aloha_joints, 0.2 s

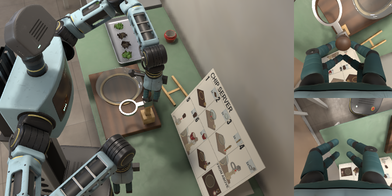R joints 142 77 -122 125 -70 99 130, 362 -300 200, 0 1 -100, -12 99 1, 18, tips 19 -17 131, 19 17 131, -19 17 131, -19 -17 131. L joints 121 22 -105 95 -61 86 148, 439 42 204, -1 0 -100, 16 99 0, 27, tips 18 21 130, 19 -21 130, -19 -6 126, -19 6 126. Torso joints 668. Base. Camera 455 -683 1200, -3 58 -81, 100 6 1
[2.113, 0.388, -1.836, 1.658, -1.072, 1.498, 2.592, 0.24, 0.018, 0.021, 0.130, 0.019, -0.021, 0.130, -0.019, -0.006, 0.126, -0.019, 0.006, 0.126, 2.474, 1.346, -2.132, 2.182, -1.230, 1.729, 2.263, 0.16, 0.019, -0.017, 0.131, 0.019, 0.017, 0.131, -0.019, 0.017, 0.131, -0.019, -0.017, 0.131, 0.668, 0.000, 0.000, 0.000]

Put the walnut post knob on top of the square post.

[2.122, 0.389, -1.830, 1.657, -1.068, 1.505, 2.593, 0.11, 0.018, 0.006, 0.125, 0.019, 0.005, 0.120, -0.019, 0.002, 0.122, -0.019, -0.003, 0.122, 2.477, 1.349, -2.130, 2.185, -1.230, 1.730, 2.264, 0.16, 0.019, -0.018, 0.130, 0.019, 0.017, 0.131, -0.019, 0.017, 0.131, -0.019, -0.016, 0.131, 0.667, 0.000, 0.000, 0.000]
